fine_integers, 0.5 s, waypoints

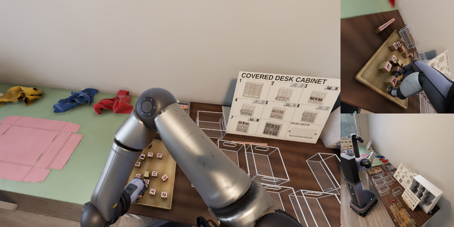R 274 34 27, -13 -19 -97, 74 -67 3, 17, tips 13 19 104, 13 60 105, 5 36 62, -8 34 55. Base. Head -20 49. Camera 124 -27 612, 62 -22 -76, -34 -94 0
27407,3360,2694,27508,12117,-2948,1686,1255,1860,10422,1257,6009,10521,514,3602,6246,-842,3352,5508,0,0,0,-3488,8556

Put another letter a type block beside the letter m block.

27441,3344,2760,27507,12119,-2954,637,1265,2498,10424,1268,5101,10530,506,3617,6272,-841,3329,5466,4,8,2,-3464,8549
